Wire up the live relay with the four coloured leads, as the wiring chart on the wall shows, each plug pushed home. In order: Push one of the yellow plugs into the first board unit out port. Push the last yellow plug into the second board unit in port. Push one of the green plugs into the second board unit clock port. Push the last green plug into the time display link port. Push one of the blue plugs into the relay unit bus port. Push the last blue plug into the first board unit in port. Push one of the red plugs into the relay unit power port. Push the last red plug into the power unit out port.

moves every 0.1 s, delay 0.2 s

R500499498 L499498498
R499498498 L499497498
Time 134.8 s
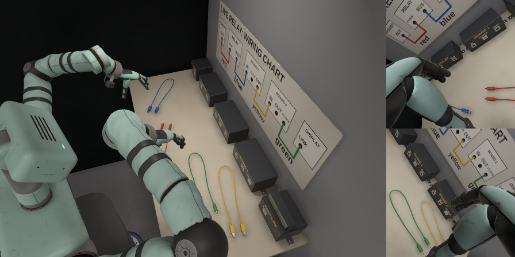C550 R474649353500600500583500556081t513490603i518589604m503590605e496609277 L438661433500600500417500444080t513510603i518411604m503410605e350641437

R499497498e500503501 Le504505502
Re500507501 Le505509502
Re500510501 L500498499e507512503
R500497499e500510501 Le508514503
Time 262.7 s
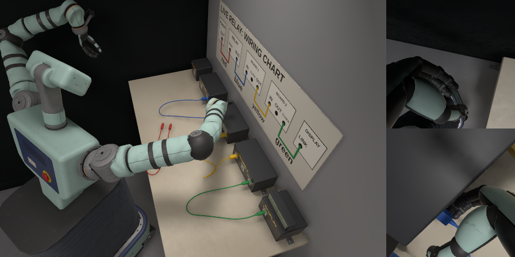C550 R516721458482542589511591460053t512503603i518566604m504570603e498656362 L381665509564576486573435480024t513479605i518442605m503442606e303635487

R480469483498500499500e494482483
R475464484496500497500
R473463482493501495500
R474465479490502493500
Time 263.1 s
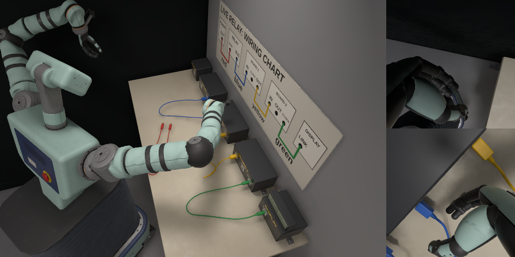C550 R511714450482543589511590459047t513510604i517569605m504569605e497651353 L381665509563576486573435480024t513479605i518442605m503442606e303635487

R476467477488502491500
R476468476487502490500
R476469476487502490500
R478470476488502490500
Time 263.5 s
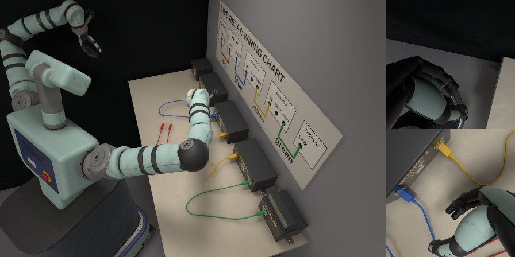C550 R500699441490556583519582447046t513510604i517569605m504569605e493643345 L381665509564576486573435480024t513479605i518442605m503442606e303635487

R481474480489502492500
R485481485492501494500
R490488491495500496500
R496494496
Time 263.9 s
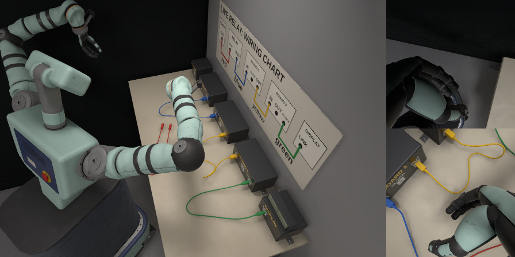C550 R492688431502570572528569433046t513510604i517569605m504569605e490638343 L381665509564576486573435480024t513479605i518442605m503442606e303635487

hold
hold
R499498499
hold
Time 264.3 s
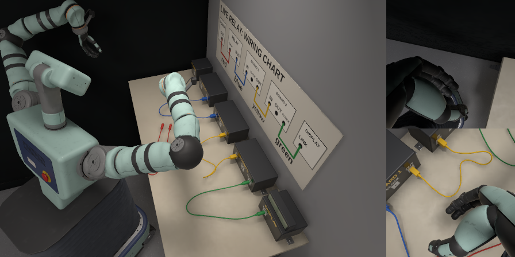C550 R489685428504572569531565430046t513510604i517569605m504569605e489636343 L381665509564576486573435480024t513479605i518442605m503442606e303635487

L498498499
L497498499
hold
hold
hold
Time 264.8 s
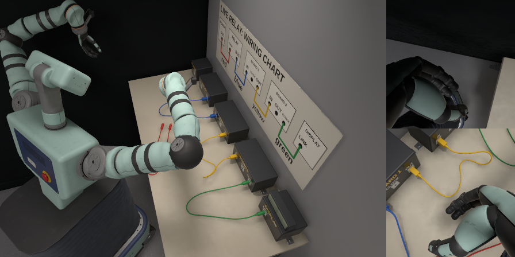C550 R489685428504573569531565430046t513510604i517569605m504569605e489636343 L381665509564576486573435480024t513479605i518442605m503442606e303635486

B501501498
B502502490
B504504477
B507507464
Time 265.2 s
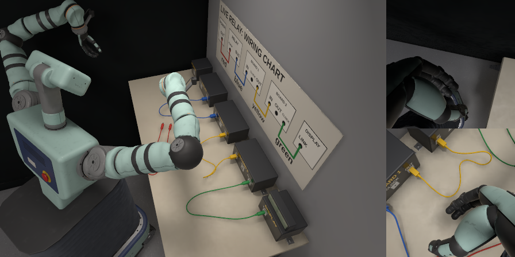C550 R489685428505572569530565430046t513510604i517569605m504569605e489636343 L381665509563576486573435479024t513479605i518442605m503442606e303635487

B510509452
B511510443
B513511435
B514512429
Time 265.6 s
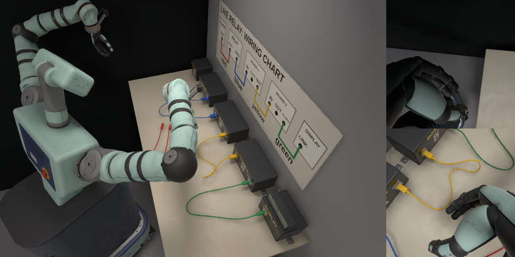C550 R495685416513573568521565427046t513510604i517569605m504569605e485636334 L398665511561576478570435470024t513479605i518442605m503442606e315635496

B515513426
B515513426
B515512428
B514511432
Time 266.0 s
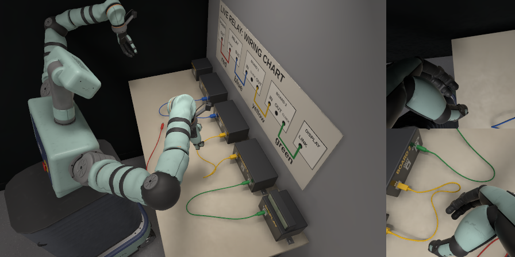C550 R502685394527572563505565424046t513510604i517569605m504569605e475636316 L428665507555576465562435456024t513479605i518442605m503442606e343635511

B512511438
B511510447
B509508457
B506505468
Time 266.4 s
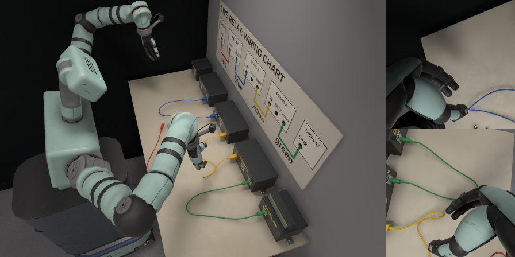C550 R504685372539573556489565424046t513510604i517569605m504569605e461636301 L454665498546576455552435444024t513479605i518442605m503442606e373635519

B503503481
hold
L498498499
hold
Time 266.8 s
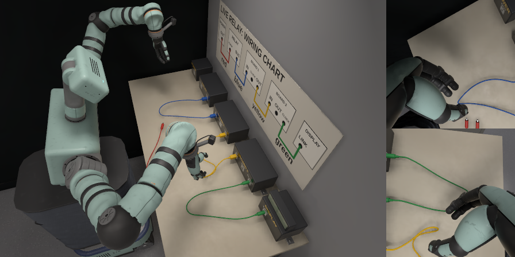C550 R504685364544573553483565426046t513510604i517569605m504569605e453636295 L464665493543576451547435440024t513479605i518442605m503442606e388635521

hold
hold
hold
hold
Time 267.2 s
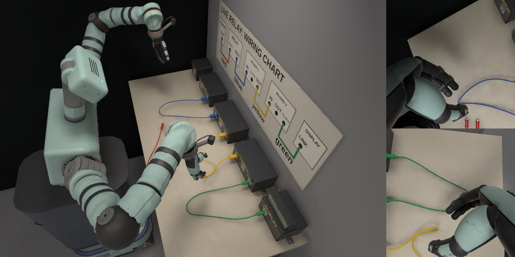C550 R504685364544573553483565426046t513510604i517569605m504569605e453636295 L464665493543576451547435440024t513479605i518442605m503442606e388635521

L499506489502496504500
L499515479505491508500
L501520473507488510500
L501522470507487511500
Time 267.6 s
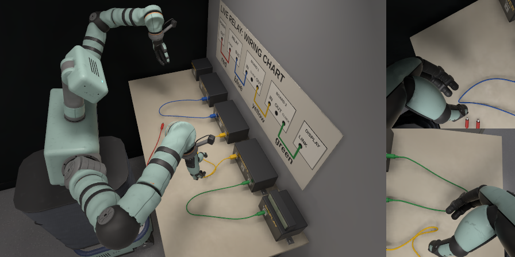C550 R503685364544573553483565425046t513510604i517569605m504569605e453636295 L464668490542579455552438441024t513479605i518442605m503442606e389634521

L500523469507487511500
L500523469507487511500
L500523469506487511500
L501523469506488511500
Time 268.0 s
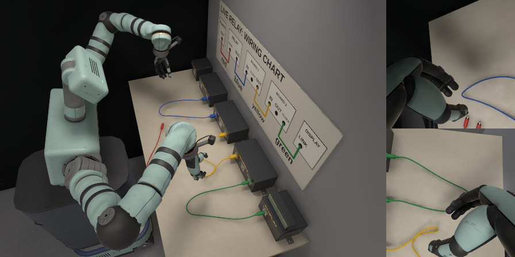C550 R504685364544573553483565425046t513510604i517569605m504569605e453636295 L464679478535589472572455448024t513479605i518442605m503442606e402632515

L501523470507488512500
L501523470507487512500
L501524470506487511500
L501524470506487510500
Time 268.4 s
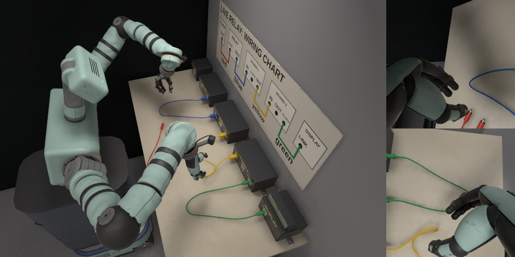C550 R504685364544573553483565425046t513510604i517569605m504569605e453636295 L465690465522597488588475460024t513479605i518442605m503442606e418632505

L501524470506487511500
L501525472506487511500
L501529476505489509500
L500531482504492506500
